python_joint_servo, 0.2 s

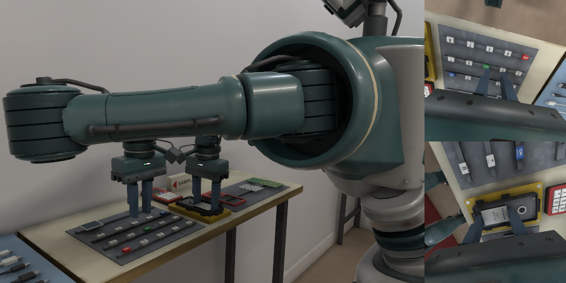R joints 77 15 -90 98 -103 88 -7, 402 4 29, 0 0 -100, 100 0 0, 51. L joints 82 53 -88 115 83 -87 62, 412 209 67, 1 0 -100, 0 100 0, 23. Torso joints 343. Base. Camera -149 642 341, 63 -76 -17, -76 -65 2
right.servo_j([1.348, 0.270, -1.574, 1.718, -1.795, 1.536, -0.121])
right.gripper.move(0.051)
left.servo_j([1.429, 0.923, -1.544, 1.999, 1.454, -1.522, 1.075])
left.gripper.move(0.023)
torso.move(0.343)
base.move(0.000, 0.000, 0.000)

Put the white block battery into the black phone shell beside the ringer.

right.servo_j([1.348, 0.270, -1.575, 1.718, -1.795, 1.535, -0.129])
right.gripper.move(0.066)
